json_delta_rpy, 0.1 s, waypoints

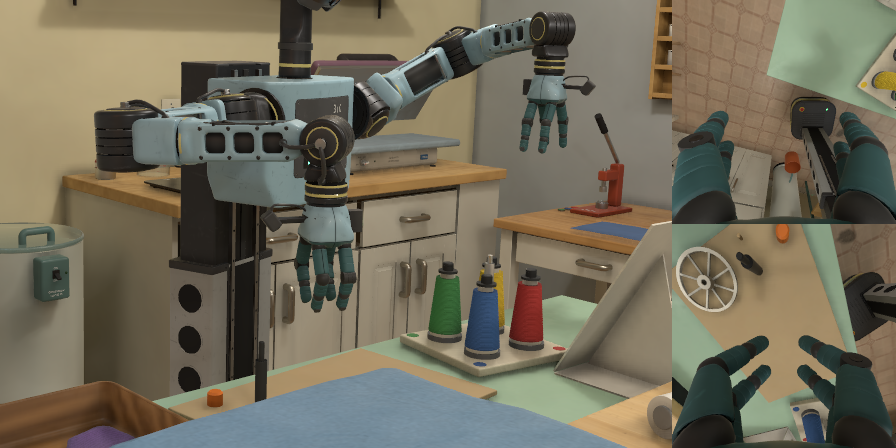R 383 -444 153, 0 1 -100, -76 65 1, 30, tips 19 -23 131, 19 23 131, -19 23 131, -19 -23 131. L 448 298 316, 0 0 -100, 0 -100 0, 112, tips 19 66 131, 19 -66 131, -19 -66 131, -19 66 131. Base. Camera 1075 -1655 524, -48 86 -19, 87 49 3

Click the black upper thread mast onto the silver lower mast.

{"right": {"position": {"x": -18.3, "y": -79.3, "z": -15.0}, "rotation": {"roll": -0.7, "pitch": 0.2, "yaw": 1.0}, "index": {"index_x": 0.0, "index_y": 0.2, "index_z": -0.5}, "middle": {"middle_x": 0.0, "middle_y": -0.8, "middle_z": 0.4}, "ring": {"ring_x": 0.0, "ring_y": -0.1, "ring_z": -0.1}}, "left": {"position": {"x": 0.6, "y": 0.8, "z": -0.5}, "rotation": {"roll": 0.1, "pitch": -0.1, "yaw": 0.0}}, "base": {"forward": 0.2, "left": 0.5, "turn_left": 0.0}}
